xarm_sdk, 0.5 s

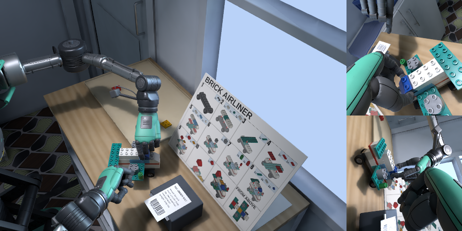R 533 -112 962, 64 31 -71, -8 94 34, 0, tips 21 44 80, 17 48 124, 6 44 75, -10 40 66, -22 39 60. L 565 37 926, -2 0 -100, 7 100 0, 15, tips 15 -27 124, 15 -68 125, 6 -45 63, -10 -43 56, -22 -42 51. Base. Camera 622 -628 1717, 4 72 -69, 100 -6 0
right.set_servo_cartesian([532.6, -111.6, 962.3, 154.7, 38.3, 168.3])
right.set_gripper_position(0)
right.move_thumb(21.3, 43.9, 80.3)
right.move_index(17.2, 47.6, 124.4)
right.move_middle(6.1, 43.6, 74.6)
right.move_ring(-9.8, 40.0, 66.4)
right.move_little(-21.9, 38.6, 59.6)
left.set_servo_cartesian([565.3, 37.4, 926.5, -179.8, -1.1, 175.7])
left.set_gripper_position(131)
left.move_thumb(15.2, -26.8, 124.1)
left.move_index(14.6, -68.0, 125.0)
left.move_middle(6.3, -45.1, 62.6)
left.move_ring(-10.0, -42.5, 55.8)
left.move_little(-21.9, -42.0, 50.8)
base.move(0.0, 0.0, 0.0)

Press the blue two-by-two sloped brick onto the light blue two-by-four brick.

right.set_servo_cartesian([532.5, -111.5, 962.3, 154.7, 38.3, 168.3])
right.move_thumb(21.0, 44.5, 79.8)
right.move_index(16.8, 47.7, 124.4)
right.move_middle(6.0, 43.6, 74.6)
right.move_ring(-9.8, 40.0, 66.3)
left.set_servo_cartesian([566.3, 38.0, 923.6, -179.8, -1.1, 175.7])
left.set_gripper_position(5)
left.move_thumb(16.2, -40.4, 120.5)
left.move_index(17.2, -54.8, 122.0)
left.move_middle(6.4, -44.3, 63.1)
left.move_ring(-10.5, -42.1, 56.4)
left.move_little(-21.2, -41.2, 51.4)
base.move(0.0, -0.1, 0.0)
